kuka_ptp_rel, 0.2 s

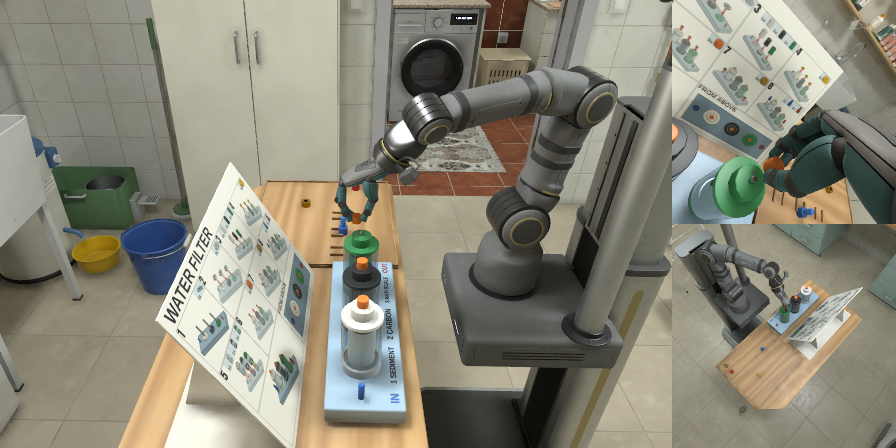R joints -5 -21 19 115 -20 57 47, 390 112 202, 0 0 -100, 96 -27 0, 11, tips 13 27 104, 20 50 105, 6 51 105. Torso joints 458. Base. Camera 408 883 684, 2 -84 -55, -100 -2 0

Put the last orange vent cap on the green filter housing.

PTP_REL {A1 -0.16, A2 -0.66, A3 0.21, A4 0.84, A5 0.14, A6 -0.37, A7 0.34}
GRIP(0.0)
